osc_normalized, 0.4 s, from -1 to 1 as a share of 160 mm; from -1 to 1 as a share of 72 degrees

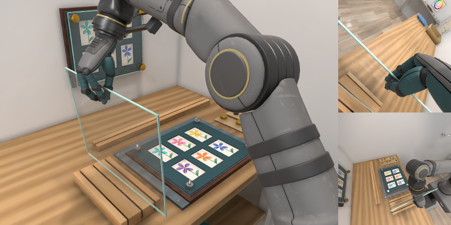R 510 2 287, 1 -14 -99, -4 99 -14, 0, tips 14 32 104, 20 41 105, 6 42 104. Base. Camera 60 254 511, 64 -62 -45, -68 -73 2

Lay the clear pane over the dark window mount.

[-0.204, -0.328, 0.020, -0.224, -0.022, 0.038, 1.00, 0.000, 0.000, 0.000, 0.000, 0.000, 0.000, 0.000, 0.000, 0.000, 0.000, 0.000, 0.000]
